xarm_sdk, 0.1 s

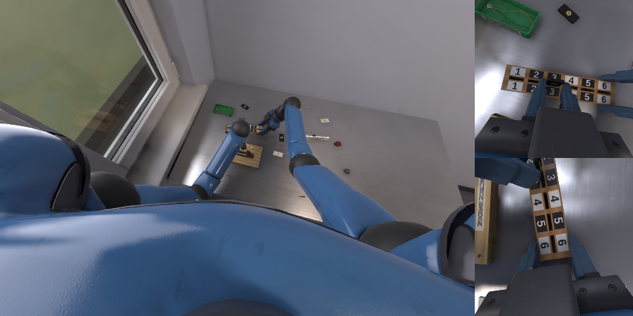R 623 -40 22, -6 50 -87, 99 11 0, 48. L 595 70 57, 61 6 -79, 10 -99 0, 25. Base. Camera 90 10 768, 41 7 -91, 16 -99 0
right.set_servo_cartesian([622.5, -40.0, 22.1, -179.7, -30.0, 96.2])
right.set_gripper_position(430)
left.set_servo_cartesian([594.6, 69.5, 56.9, 179.9, -38.2, 6.0])
left.set_gripper_position(226)
base.move(0.0, 0.0, 0.0)

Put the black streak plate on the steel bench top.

right.set_servo_cartesian([622.5, -40.1, 21.9, -179.8, -29.9, 96.2])
right.set_gripper_position(344)
left.set_servo_cartesian([594.8, 69.5, 65.6, 179.9, -38.1, 5.9])
left.set_gripper_position(127)
base.move(0.1, 0.1, 0.0)
